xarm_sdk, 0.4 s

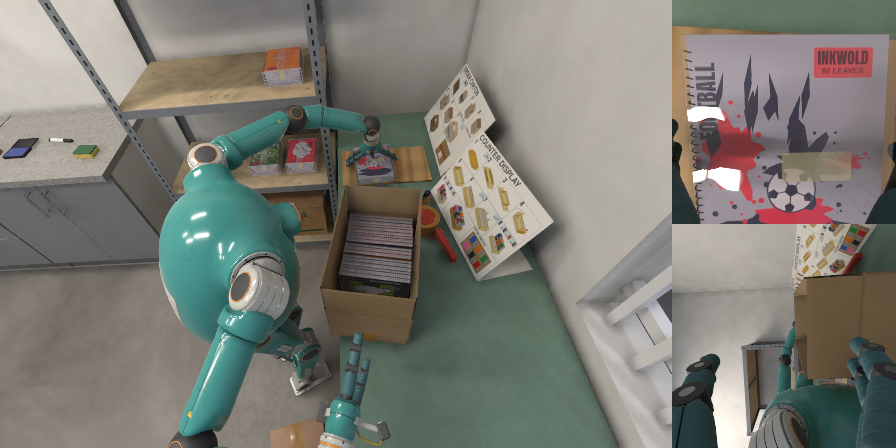R 114 -457 341, 73 68 0, 0 0 -100, 126, tips 0 -75 146, 12 74 146, -12 74 147. L 654 288 23, 14 20 -97, 86 -51 2, 126, tips 0 102 126, 12 -100 130, -12 -101 129. Base. Camera 11 -651 1015, 27 57 -78, 86 -51 -9
right.set_servo_cartesian([113.5, -457.0, 341.3, -89.8, 0.0, -47.2])
right.set_gripper_position(850)
right.move_thumb(0.0, -75.3, 145.6)
right.move_index(11.5, 73.8, 146.3)
right.move_middle(-11.5, 73.9, 146.5)
left.set_servo_cartesian([653.5, 287.5, 23.5, 179.0, -13.9, 59.3])
left.set_gripper_position(850)
left.move_thumb(0.0, 101.8, 125.5)
left.move_index(11.5, -100.3, 129.9)
left.move_middle(-11.5, -101.4, 129.2)
base.move(0.0, 0.0, 0.0)

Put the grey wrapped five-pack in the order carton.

right.set_servo_cartesian([113.6, -457.2, 341.4, -89.8, 0.0, -47.2])
right.set_gripper_position(848)
right.move_thumb(0.0, -75.2, 145.7)
right.move_index(11.5, 73.7, 146.5)
right.move_middle(-11.5, 74.4, 146.8)
left.set_servo_cartesian([645.5, 278.5, 25.1, 179.2, -14.4, 62.7])
left.move_thumb(0.0, 101.9, 125.8)
left.move_index(11.5, -101.8, 128.1)
left.move_middle(-11.5, -102.7, 128.2)
